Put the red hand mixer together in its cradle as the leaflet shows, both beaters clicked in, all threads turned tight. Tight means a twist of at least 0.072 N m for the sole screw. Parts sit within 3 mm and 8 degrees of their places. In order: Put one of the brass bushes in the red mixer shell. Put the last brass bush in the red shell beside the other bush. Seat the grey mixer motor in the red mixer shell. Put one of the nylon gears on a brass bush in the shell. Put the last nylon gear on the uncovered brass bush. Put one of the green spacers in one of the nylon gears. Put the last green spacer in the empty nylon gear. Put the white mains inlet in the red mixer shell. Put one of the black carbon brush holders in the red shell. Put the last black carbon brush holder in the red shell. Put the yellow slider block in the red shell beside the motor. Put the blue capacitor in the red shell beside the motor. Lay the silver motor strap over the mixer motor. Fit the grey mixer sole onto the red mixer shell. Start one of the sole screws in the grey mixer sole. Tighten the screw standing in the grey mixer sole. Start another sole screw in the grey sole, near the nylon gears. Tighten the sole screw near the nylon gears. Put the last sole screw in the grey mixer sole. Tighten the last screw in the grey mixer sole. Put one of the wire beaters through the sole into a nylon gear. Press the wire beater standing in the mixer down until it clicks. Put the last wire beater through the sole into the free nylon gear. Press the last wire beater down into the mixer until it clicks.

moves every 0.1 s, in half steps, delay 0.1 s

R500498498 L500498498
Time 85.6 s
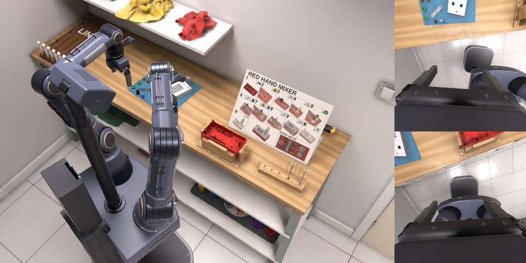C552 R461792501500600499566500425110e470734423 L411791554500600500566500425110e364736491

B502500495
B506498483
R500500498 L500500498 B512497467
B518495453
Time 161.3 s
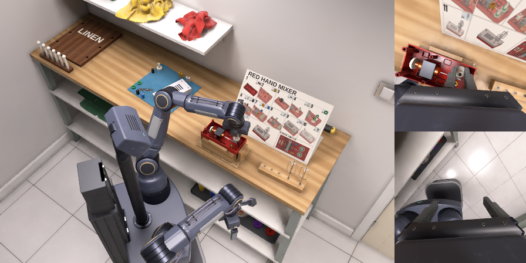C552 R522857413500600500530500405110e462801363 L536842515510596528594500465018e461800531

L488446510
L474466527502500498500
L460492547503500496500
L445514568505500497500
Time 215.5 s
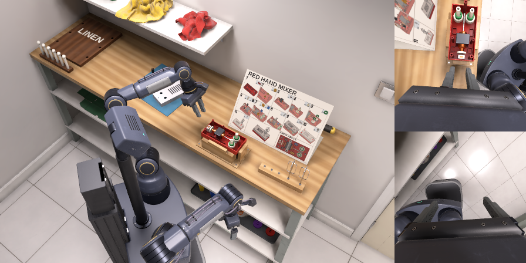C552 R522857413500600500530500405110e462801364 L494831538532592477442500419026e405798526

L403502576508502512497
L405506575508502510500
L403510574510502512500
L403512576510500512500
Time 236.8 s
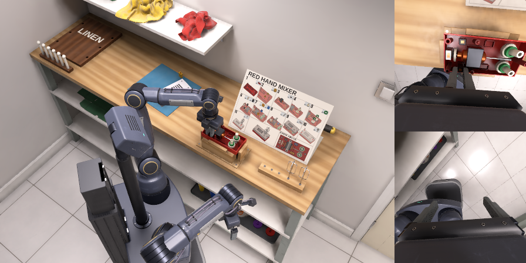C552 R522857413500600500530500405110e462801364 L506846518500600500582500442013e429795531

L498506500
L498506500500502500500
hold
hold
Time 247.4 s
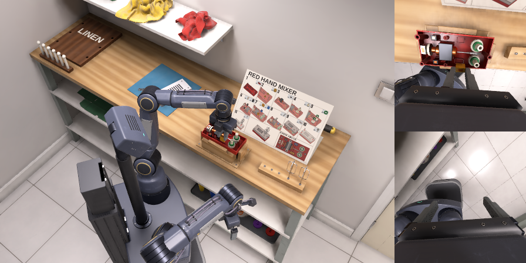C552 R522857413500600500530500405110e462801364 L520842508499600500581500442023e444794525

L498520502
L498504502
hold
hold
hold
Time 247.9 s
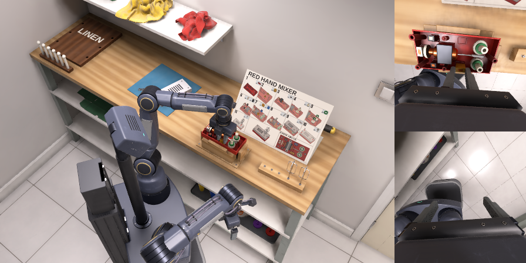C552 R522857413500600500530500405110e462801364 L519845508500600500581500442023e444794525

hold
L498498502
hold
L498500502
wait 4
L498500502
hold
L498502502
L498504500
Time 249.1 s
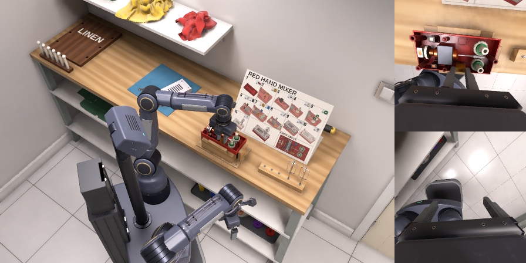C552 R522857413500600500530500405110e462801364 L519845509500600500581500442023e443794525

L498504500
L498506500
L498506502
L498506502
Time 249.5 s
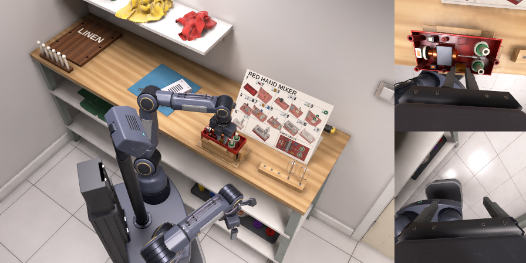C552 R522857413500600500530500405110e462801364 L519847509499600500581501442023e443794526

L498504500
L498502500
hold
L498500500
hold
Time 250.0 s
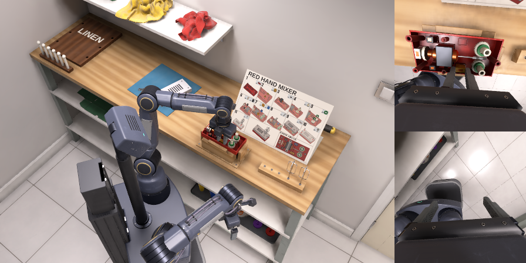C552 R522857413500600500530500405110e462801364 L519848509500600500582500442023e443794526

hold
L498498500500502500510
L498498500500502500505
hold
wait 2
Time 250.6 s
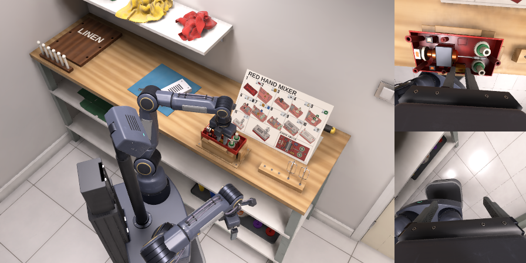C552 R522857413500600500530500405110e462801364 L519848509499600500581500441031e443794526

hold
L498492500
L498478500
L498470502
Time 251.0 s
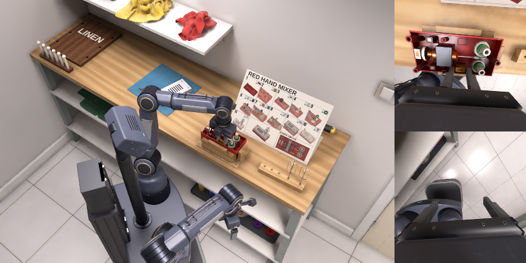C552 R522857413500600500530500405110e462801364 L519847509499600500581501441028e443794526

L496470501
L491472506
L485474513
L470474527
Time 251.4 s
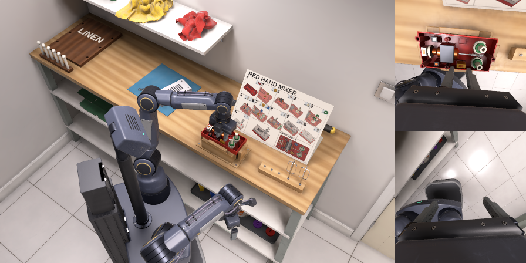C552 R522857413500600500530500405110e462801364 L518840510500600500581500441028e442794526

L450474543500502500500
L430476561500504500500
L415482575500506500500
L411488578500506500500
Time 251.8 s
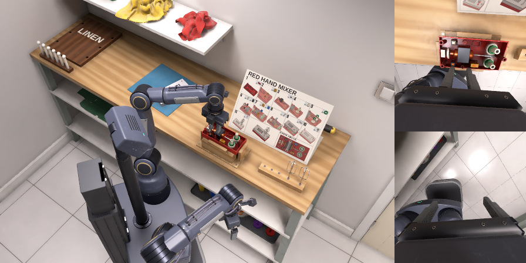C552 R522857413500600500530500405110e462801364 L507835521500600500580500440028e429794528

L410492580500506500500
L411496578500506500500
L410500580502506500500
L413504578502506502500
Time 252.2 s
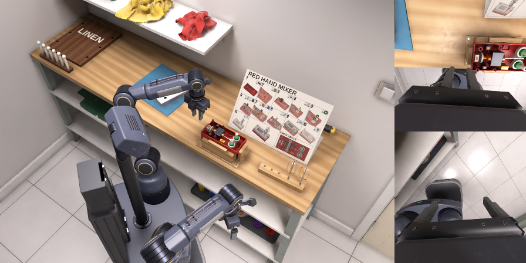C552 R522857413500600500530500405110e462801364 L487834538500600500577499436028e411797528

L410506580500506502500e440520496
L413508578500508500500
L413510578502508500500
L410512580502508500500
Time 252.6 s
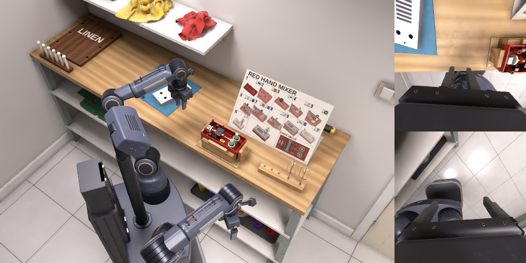C552 R522857413500600500530500405110e462801364 L468836556500600500573500432028e398801527

L412514580502508500500
L412518580502506502500
L415520577500506502500e478512498
L415522577500506500500e481512502
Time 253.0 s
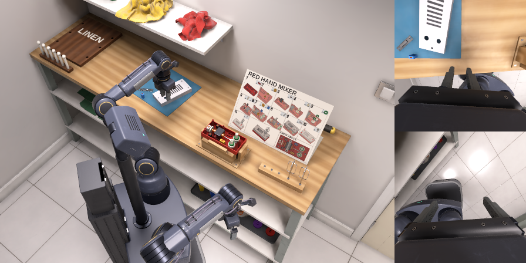C552 R522857413500600500530500405110e462801364 L449840573500600500569500428028e392804525

L417526577502506500500e487508503
L417532579502506500500e493508507
L419540575502506500500e495508513
L427546567502504500500e493510515
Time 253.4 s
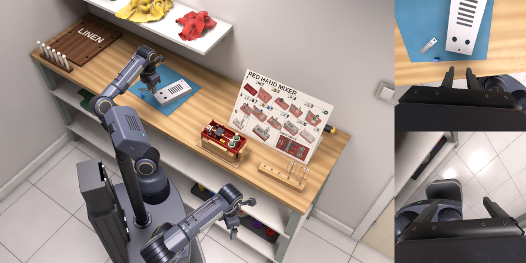C552 R522857413500600500530500405110e462801363 L431846590500600499566499425028e390806527

L442550554502504500500e491510516
L464548536e491510513
L486538518e493508507
L499522504
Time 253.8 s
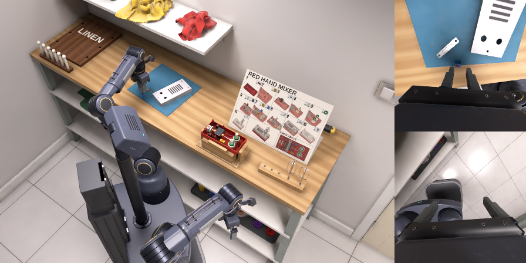C552 R522857414500600500530500405110e462801364 L420857600500600499564499423028e388808529

L500510500
hold
hold
hold
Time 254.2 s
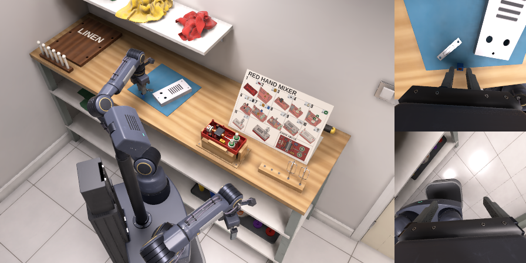C552 R522857414500600500530500405110e462801364 L420859600500600500564500423028e387808529

hold
hold
L503498496
hold
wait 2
